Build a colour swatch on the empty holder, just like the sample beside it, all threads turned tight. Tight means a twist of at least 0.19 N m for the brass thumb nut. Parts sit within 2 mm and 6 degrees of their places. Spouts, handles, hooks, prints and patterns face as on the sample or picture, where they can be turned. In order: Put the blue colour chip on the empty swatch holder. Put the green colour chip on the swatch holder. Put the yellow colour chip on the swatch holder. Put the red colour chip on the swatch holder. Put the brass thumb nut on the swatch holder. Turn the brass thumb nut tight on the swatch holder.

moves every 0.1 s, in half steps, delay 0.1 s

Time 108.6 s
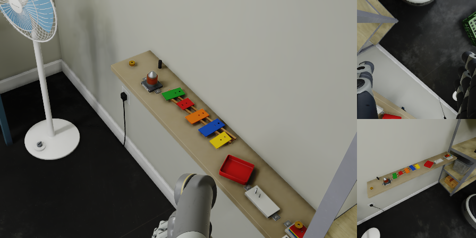C546 R532803417500600500401500517152t500408676i530590678m500590678r470590678e520707322

hold
B501500504
B502500516
B505500532
R497500500 B507500546
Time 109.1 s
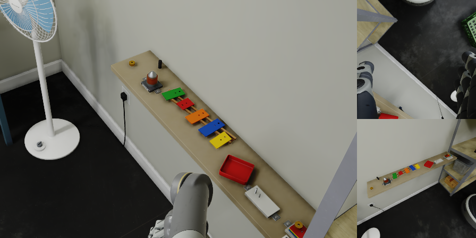C546 R528803418500600500401500514152t500408676i530590678m500590678r470590678e519707323

R496500501 B509500557
B510501565
B511501569
B511501567
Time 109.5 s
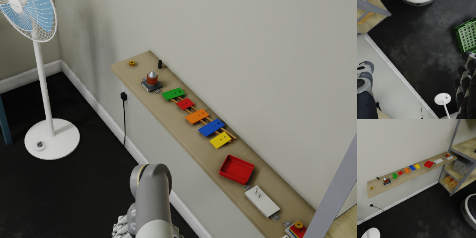C546 R502803423500600500400500496152t500408676i530590678m500590678r470590678e511707327

R500500500 B510501564
B508501557
B507500546
R503500500 B505500532
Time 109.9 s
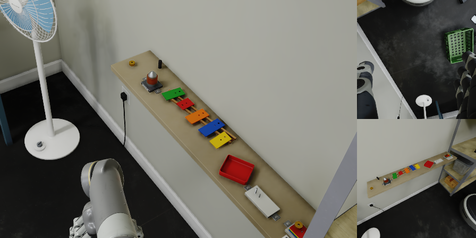C546 R475803423500600500403500477152t500408676i530590678m500590678r470590678e502707331

B503500517
B502500505
R503498500 B506500499
R503500500 B513500498
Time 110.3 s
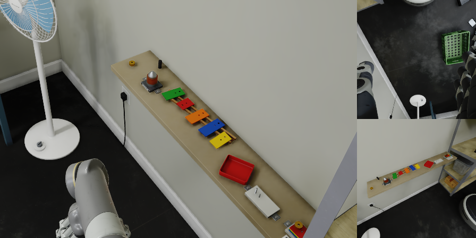C546 R469803422500600500404500473152t500408676i530590678m500590678r470590678e499707332

B520500497
B526500496
B532500496
B538500496
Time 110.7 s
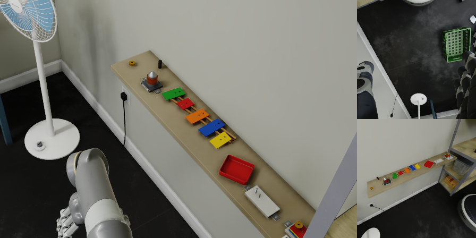C546 R468803432500600500404500473152t500408676i530590678m500590678r470590678e497707340

B544500495
B549500494
B554500494
B558500494
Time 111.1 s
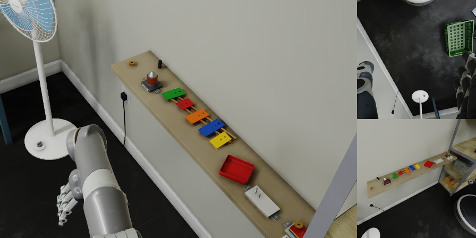C546 R465803449500600500403500475152t500408676i530590678m500590678r470590678e493707358

B562500493
B564499493
B567499492
B569500494
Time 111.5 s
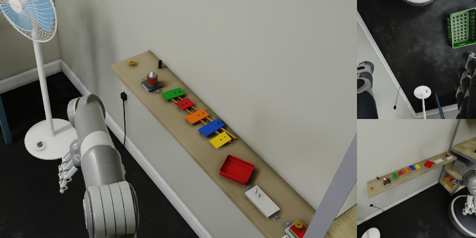C546 R461803480500600500403500477152t500408676i530590678m500590678r470590678e487707385

B571500495
B571499492
B571499492
B570500494
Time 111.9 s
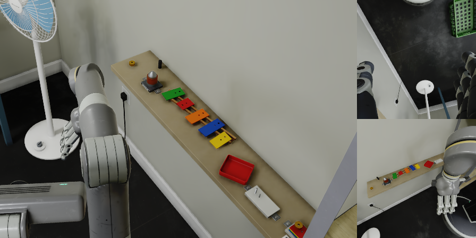C546 R457803512500600500402500479152t500408676i530590678m500590678r470590678e481707416

B569500494
B567499492
B565499493
B561500495
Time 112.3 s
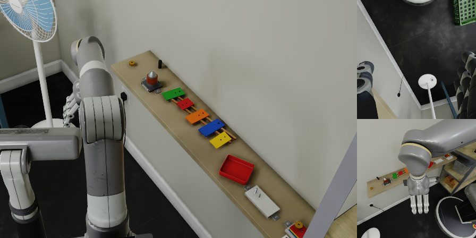C546 R453803543500600500402500481152t500408676i530590678m500590678r470590678e476707446

B557500496
B553500494
B549500494
B544500495
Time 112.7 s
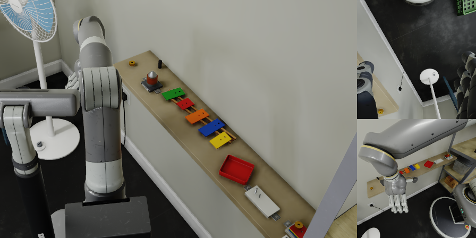C546 R451803567500600500402500483152t500408676i530590678m500590678r470590678e471707472

B538500496
B532500497
B525500497
B519500497
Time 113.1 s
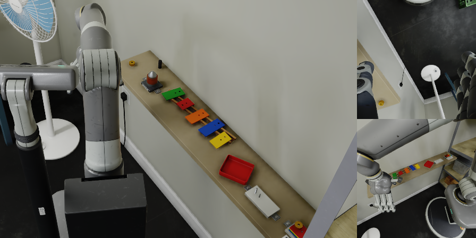C546 R449803584500600500401500484152t500408676i530590678m500590678r470590678e469707489

B513500499
B506500500
B504500494
B510500480
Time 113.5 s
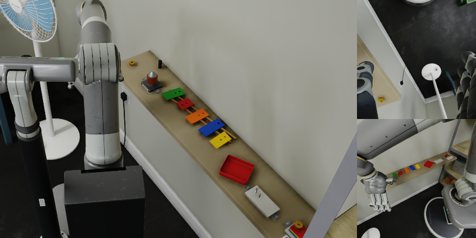C546 R450803589500600500401500484152t500408676i530590678m500590678r470590678e468707495

R503500503 B520499463
B529498448
B533498440
R503500500 B534498439
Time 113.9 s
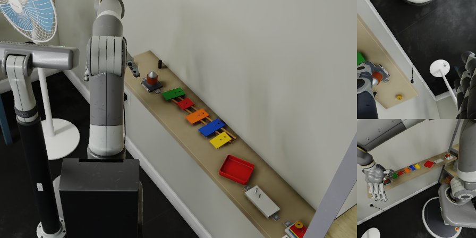C546 R467803600500600500400500497152t500408676i530590678m500590678r470590678e472707503

B533498441
B528498449
B520499463
R497498497 B511499481
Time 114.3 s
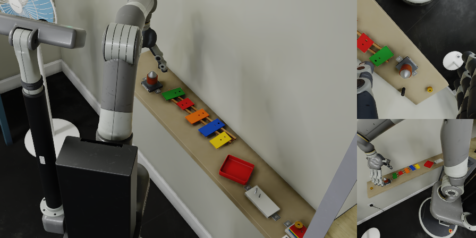C546 R492803613500600500401500514152t500408676i530590678m500590678r470590678e481707517

R495498497
hold
hold
hold
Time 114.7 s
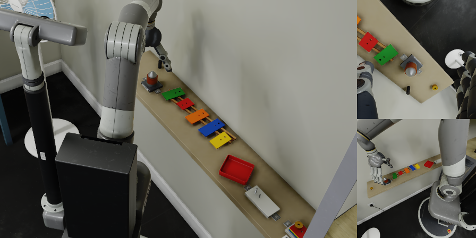C546 R494803614500600500401500516152t500408676i530590678m500590678r470590678e483707520

hold
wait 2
Ri500506497r500506497
Ri500517492r500517492
Ri500524487r500524487
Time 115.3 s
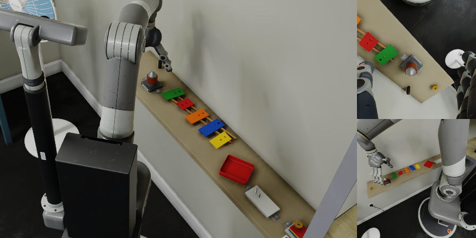C546 R494803614500600500401500516152t500408676i530591678m500590678r470591678e483707520

Ri500526483r500526483
Ri500518486r500518486
Ri500511491r500511491
hold
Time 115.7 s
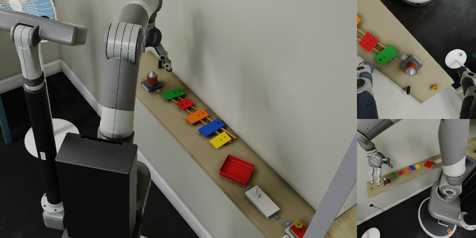C546 R494803614500600500401500516152t500407676i530620661m500590678r470620661e483707520

hold
R507502486500506500500t500504500m500496500
R515506474500514500500t500512500m500488500
R521506466498530501500t500511500m500489500
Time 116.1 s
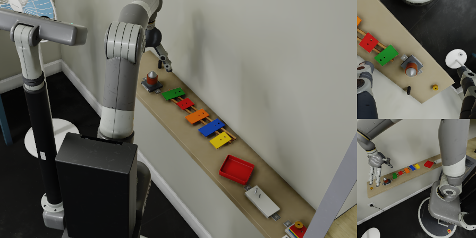C546 R495803613500600500402500518152t500408676i530625656m500589678r470625656e482707519

R524506464498544501500t500510499m500490499
R526508462498554501500t500508499m500490499
R524508461498562501500t500507500m500489500
R527508461497564503500t500507500m500488500
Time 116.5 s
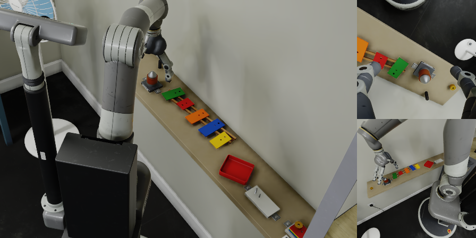C546 R499805606499600500409500542131t500421676i530625657m500575678r470625657e482705513

R527508461497564503500t500507500m500488500
R528510462497564503500t500507500m500488500
R530508461498564501500t500508499m500488500
R531508463500564503500t500508499m500488500
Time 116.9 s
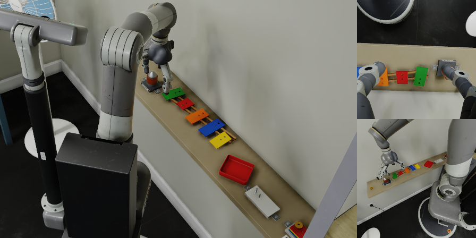C546 R505807597497600499441499581108t500429676i530625657m500561678r470625657e482704508

R531508463500564503500t500509500m500488500
R531508466500562503500t500509500m500488500
R532510467500562503500t500510500m500489500
R535508467500564503500t500510500m500495500
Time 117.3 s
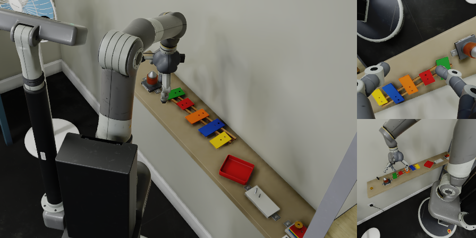C546 R512809588494600501493499600082t500439676i530625657m500544678r470625657e481703503

R535508467500564503500t500510500m500496500
R536508469501564502500t500512500
R539508472501564502500t500512500
R539508472501564502500t500502499i500499501m500495499r500499501
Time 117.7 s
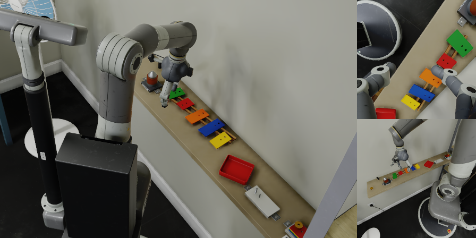C546 R519811582493600504536499593066t500449676i530625657m500538678r470625657e481703498

R540508476501562502500t500510498i500495504m500481495r500495504
R541508478503562500500t500501500i500499500m500499500r500499500
R543508479503564500500t500511499i500497502m500491498r500497502
R543508482503564500500t500502501i500503498m500510502r500503498
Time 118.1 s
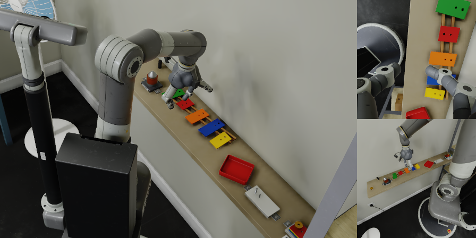C546 R529813575496600509580498560044t500460675i530622659m500527676r470622659e481703496

R542508485503564500500
R542512485503564500500t500498501m500509502
R542514485502564499500
R542518488502564499500
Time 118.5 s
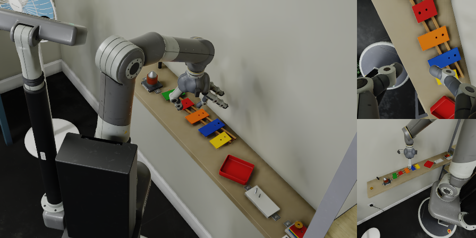C546 R539815572500599512599498513050t500462676i530625657m500535678r470625657e481703496

R539522490503564497500
R538526492503564497500
R536528493503562497500
R531532497503560497500
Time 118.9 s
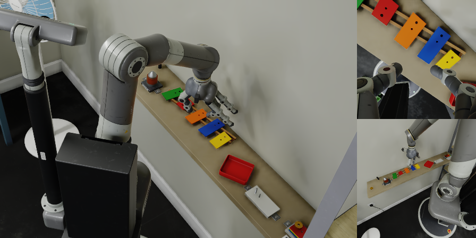C546 R548820569507599512593498464052t500461676i530625657m500536678r470625657e484703499

R526536499502558499500
R521540503500546497500
R518542506500532497500
R512536505502518499500
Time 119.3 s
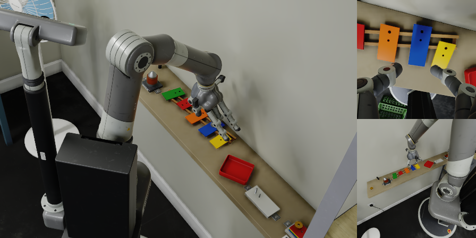C546 R555828569513599509570497429052t500461676i530625657m500536678r470625657e488704505

R508524503
R504512502
hold
hold
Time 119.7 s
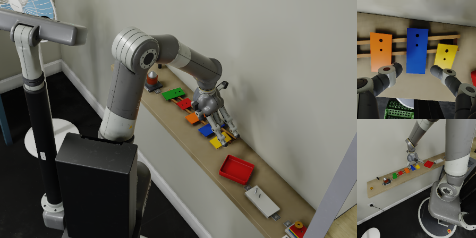C546 R557834570514599508564497423052t500461676i530625657m500536678r470625657e490706510

hold
R500506500
R498516501
R500522503
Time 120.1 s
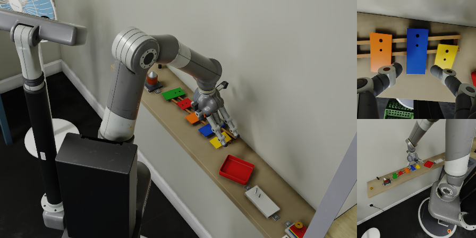C546 R557834570514599508564497423052t500461676i530625657m500536678r470625657e491706510

R501522502
R501520502
R501516502
R501514502
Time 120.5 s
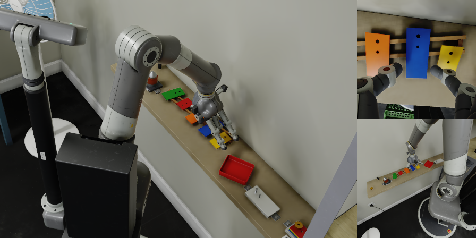C546 R557839570514599508564497423052t500461676i530625657m500536678r470625657e492707513

R503512500
R503512500
R501510502
hold
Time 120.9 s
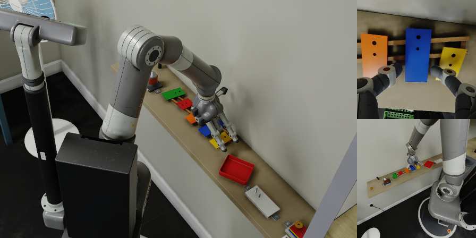C546 R557842571514599508564497423052t500461676i530625657m500536678r470625657e494707515

Rt500504500m500496500
Rt500507500m500493500
Rt500504499i500499501m500495499r500499501
Rt500507498i500496503m500490497r500496503
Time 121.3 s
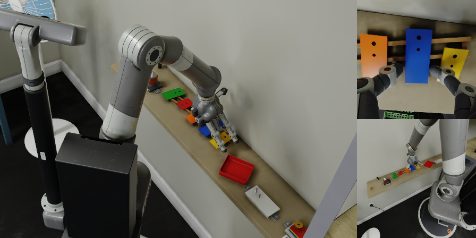C546 R557843571514599508564497423046t500464676i530625657m500533678r470625657e494708516

Rt500510498i500492507m500485496r500492507
Rt500510498i500493506r500493506
Ri500492506r500492506
Ri500491506r500491506
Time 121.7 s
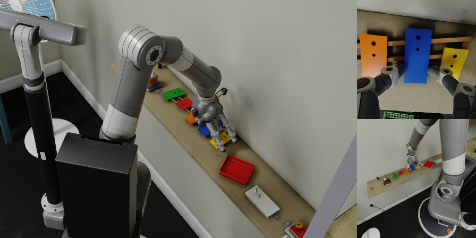C546 R557843571514599508564497423040t500467675i530618663m500530677r470618663e494708516

Ri500493505r500493505
Ri500492505r500492505
Ri500492505r500492505
R500498500
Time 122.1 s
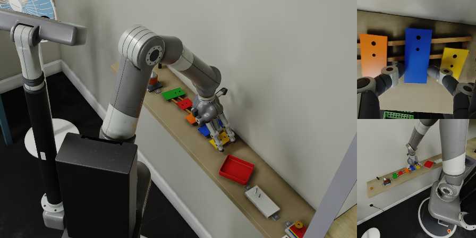C546 R557843571514599508564497423040t500467675i530609669m500530677r470609669e494708516

R500490500i500495503r500495503
R500478500
R500466497499498498500
R502458493499494498500
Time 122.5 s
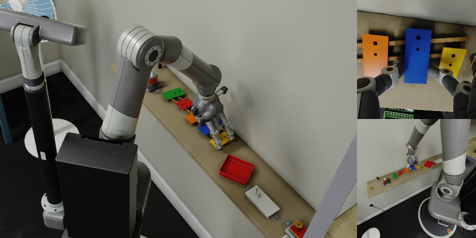C546 R557840571514599508564497423040t500467675i530601674m500530677r470601674e493707514

R508450485500484500500
R515446471500476500500
R522450452498470501500
R528460437498466501500
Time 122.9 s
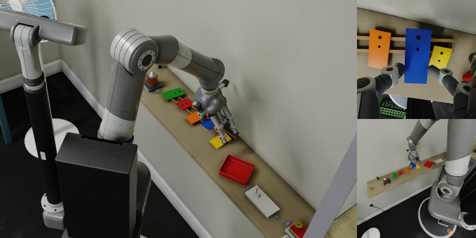C546 R559831568514599509571497429040t500467675i530601674m500530677r470601674e489705506

R536472425500462500500
R541482412500460500500
R544492407498458501500
R544498407498458501500
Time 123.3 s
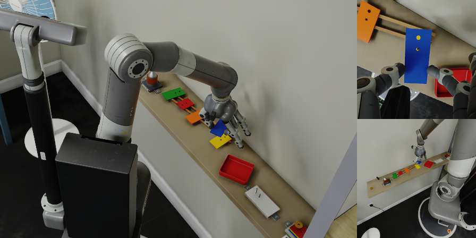C546 R566823551510599513589497455040t500467675i530601674m500530677r470601674e487703498

R545500408498458501500
R548500409497458500500
R551500409497456500500
R554500412500456500500
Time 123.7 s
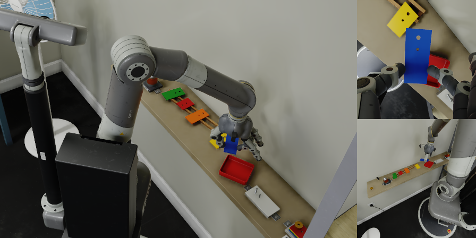C546 R576822530505599515599497485040t500467675i530601674m500530677r470601674e491704498

R555500413500458500500
R556500412497458500500
R558500414497456500500
R560500417499458498500
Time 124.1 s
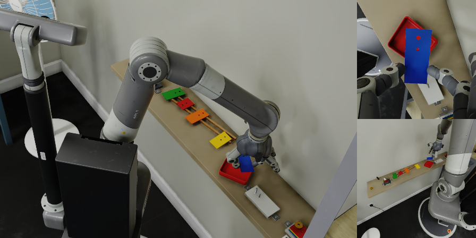C546 R588822510500599516598497519040t500467675i530601674m500530677r470601674e502706500

R560502420499458498500
R557504422499460498500
R552506432499466498500
R543508445500474500500
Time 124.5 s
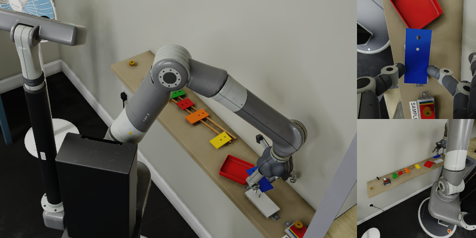C546 R601823492495599514587497549040t500467675i530601674m500530677r470601674e517712500

R531510463500484500500
R523514475499494498500
R515516490
R506516500
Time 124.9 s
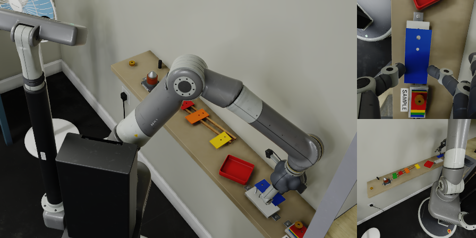C546 R609825482493599514580497560040t500467675i530601674m500530677r470601674e527717498

R501510502
hold
hold
hold
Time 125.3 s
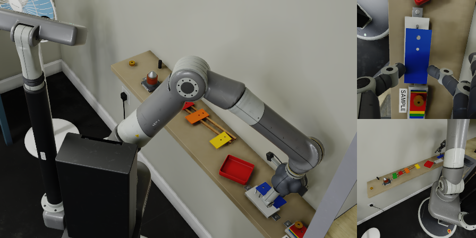C546 R610827482493599513580497560040t500467675i530601674m500530677r470601674e528718498

R498502504
R495504507501498502500
R492506509
R491510511503500503500
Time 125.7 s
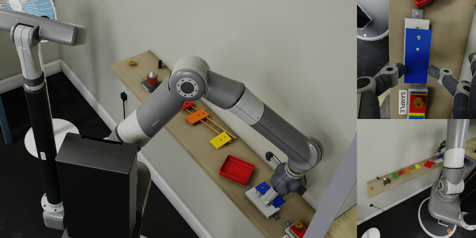C546 R609828483493599514580497561040t500467675i530601674m500530677r470601674e528718498

R489514512505500503500
R491516511505500503500
R491516508504500505500
R494516505
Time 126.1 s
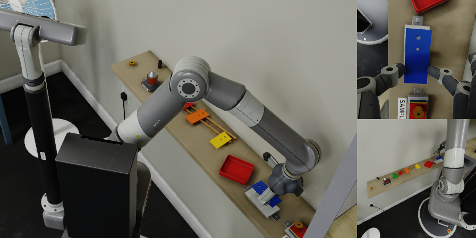C546 R607831486491598517579497561040t500467675i530601674m500530677r470601674e529718498

R497512503501500502500
hold
hold
hold
R500502500
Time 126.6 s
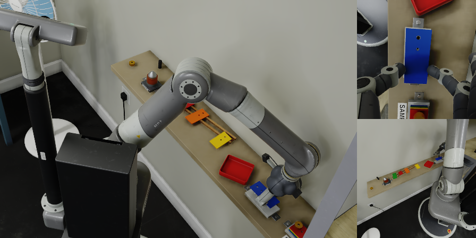C546 R606833486489598518579498561040t500467675i530601674m500530677r470601674e530719498

R500506500500500497500
R498508501
R498508501
R500510500
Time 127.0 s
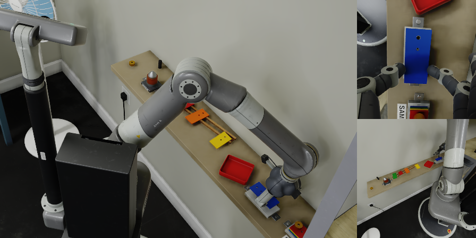C546 R606835487490598518579497561040t500467675i530601674m500530677r470601674e530719498

R500512500
R500512500
R498512501
R500512500
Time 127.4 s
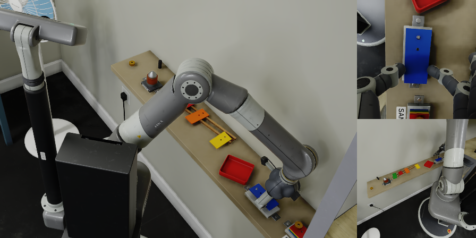C546 R606837487490598518579497561040t500467675i530601674m500530677r470601674e531720498

R500512500
R500510500
hold
R500502500
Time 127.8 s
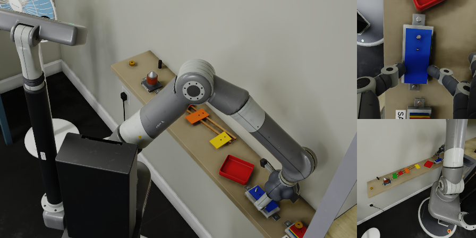C546 R606840486490598518579497561040t500467675i530601674m500530677r470601674e532721499

hold
hold
hold
Rt500505499m500493499
Rt500501500m500499500
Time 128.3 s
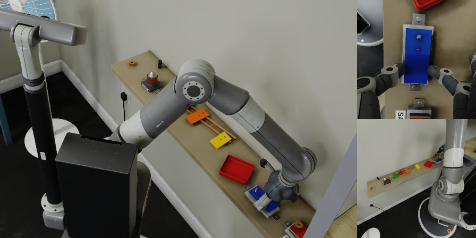C546 R606840486490598518579497561040t500467675i530601674m500530677r470601674e532721499

Rt500498500m500501500
Rt500497500m500502500
Rt500496500m500503500
Rt500496500m500503500
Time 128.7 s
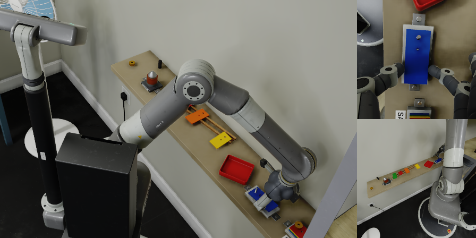C546 R606840486490598518579497561045t500465676i530601674m500533678r470601674e532721499

Ri500509495m500503500r500509495
Ri500514491r500514491
R498498501i500516488m500502500r500516488
R498488501t500499500i500510492r500510492
